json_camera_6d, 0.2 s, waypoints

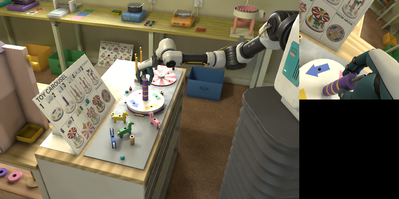R -22 -89 1336, 0 82 57, -92 -22 32, 24, tips 17 27 124, 24 65 126, 7 67 125, -10 40 60, -21 40 54. Base. Camera 1652, 0 -81 -58
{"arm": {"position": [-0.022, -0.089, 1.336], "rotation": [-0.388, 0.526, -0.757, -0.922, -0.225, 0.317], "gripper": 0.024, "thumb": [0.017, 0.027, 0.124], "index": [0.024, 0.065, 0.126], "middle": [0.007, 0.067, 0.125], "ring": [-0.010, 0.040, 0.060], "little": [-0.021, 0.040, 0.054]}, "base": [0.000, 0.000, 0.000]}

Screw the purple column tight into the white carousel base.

{"arm": {"position": [-0.021, -0.090, 1.336], "rotation": [-0.781, 0.361, -0.510, -0.625, -0.452, 0.637], "gripper": 0.010, "thumb": [0.016, 0.037, 0.122], "index": [0.023, 0.059, 0.125], "middle": [0.006, 0.062, 0.123], "ring": [-0.010, 0.041, 0.057], "little": [-0.021, 0.040, 0.053]}, "base": [0.000, 0.000, -0.001]}
